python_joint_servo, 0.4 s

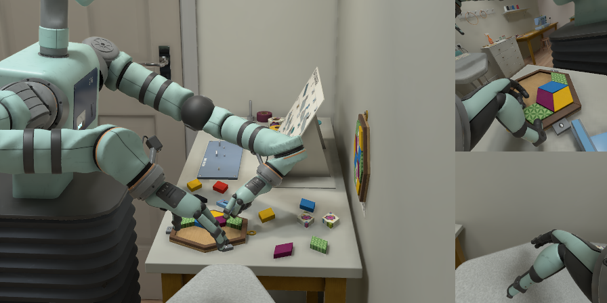R joints -43 91 46 118 89 -52 81, 421 -463 203, 22 36 -91, 85 -53 0, 81, tips 13 -10 103, 18 89 104, 3 90 105. L joints 72 6 -48 39 139 -127 -23, 442 -22 30, -41 23 -88, 50 87 0, 31, tips 12 -10 91, 13 -69 91, 5 -37 62. Torso joints 245. Base. Camera 562 -1456 705, -9 94 -34, 100 8 -2
right.servo_j([-0.753, 1.594, 0.804, 2.054, 1.554, -0.916, 1.406])
right.gripper.move(0.081)
right.move_thumb(0.013, -0.010, 0.103)
right.move_index(0.018, 0.089, 0.104)
right.move_middle(0.003, 0.090, 0.105)
left.servo_j([1.259, 0.105, -0.834, 0.674, 2.424, -2.214, -0.406])
left.gripper.move(0.031)
left.move_thumb(0.012, -0.010, 0.091)
left.move_index(0.013, -0.069, 0.091)
left.move_middle(0.005, -0.037, 0.062)
torso.move(0.245)
base.move(0.000, 0.000, 0.000)

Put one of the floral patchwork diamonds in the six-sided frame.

left.servo_j([1.135, 0.364, -0.801, 1.118, 2.461, -2.115, -0.157])
left.move_thumb(0.013, -0.009, 0.091)
